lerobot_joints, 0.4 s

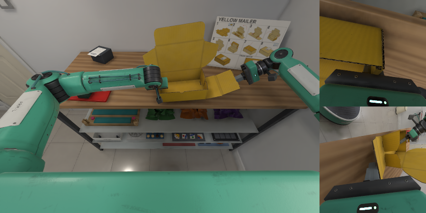R joints 54 62 -44 84 119 -86 17, 605 -379 945, 1 75 -66, 2 66 75, 0. L joints 80 24 -88 107 47 -79 87, 622 -1 893, 56 -13 -82, 3 99 -14, 9. Torso joints 571. Base. Head 0 52. Camera 130 -3 1355, 61 0 -79, -1 -100 0
{"right_j1.pos": 53.5, "right_j2.pos": 62.1, "right_j3.pos": -43.9, "right_j4.pos": 83.6, "right_j5.pos": 118.8, "right_j6.pos": -86.5, "right_j7.pos": 17.4, "right_grip.pos": 0, "left_j1.pos": 79.8, "left_j2.pos": 23.7, "left_j3.pos": -88.2, "left_j4.pos": 106.9, "left_j5.pos": 47.1, "left_j6.pos": -79.0, "left_j7.pos": 86.9, "left_grip.pos": 8, "t1.pos": 571.4, "forward.pos": 0.0, "left.pos": 0.0, "turn_left.pos": 0.0, "pan.pos": -0.3, "tilt.pos": 52.0}

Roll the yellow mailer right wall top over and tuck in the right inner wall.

{"right_j1.pos": 54.4, "right_j2.pos": 61.7, "right_j3.pos": -45.0, "right_j4.pos": 86.6, "right_j5.pos": 120.5, "right_j6.pos": -83.8, "right_j7.pos": 20.3, "right_grip.pos": 14, "left_j1.pos": 81.8, "left_j2.pos": 19.7, "left_j3.pos": -91.0, "left_j4.pos": 104.9, "left_j5.pos": 46.5, "left_j6.pos": -85.3, "left_j7.pos": 85.4, "left_grip.pos": 0, "t1.pos": 571.1, "forward.pos": 0.0, "left.pos": 0.0, "turn_left.pos": 0.0, "pan.pos": -0.4, "tilt.pos": 52.0}
